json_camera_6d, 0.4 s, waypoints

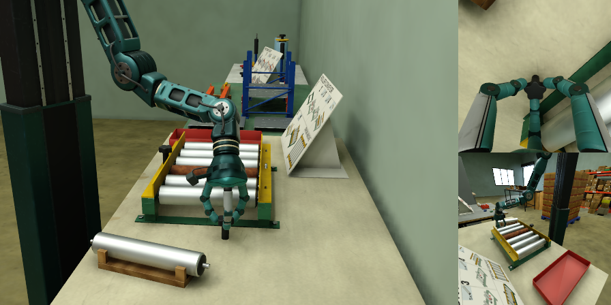R -8 155 1104, -1 95 31, -9 -31 95, 32, tips 0 -24 152, 22 13 152, -19 11 152. Base. Camera 551, 1 -95 -32
{"arm": {"position": [-0.008, 0.155, 1.104], "rotation": [-0.996, 0.015, -0.089, -0.089, -0.314, 0.945], "gripper": 0.032, "thumb": [0.000, -0.024, 0.152], "index": [0.022, 0.013, 0.152], "middle": [-0.019, 0.011, 0.152]}, "base": [0.000, 0.000, 0.000]}

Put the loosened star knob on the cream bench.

{"arm": {"position": [-0.008, 0.157, 1.104], "rotation": [-0.996, 0.014, -0.089, -0.089, -0.315, 0.945], "gripper": 0.031, "thumb": [0.000, -0.025, 0.152], "index": [0.024, 0.013, 0.152], "middle": [-0.020, 0.011, 0.152]}, "base": [0.000, 0.000, 0.000]}
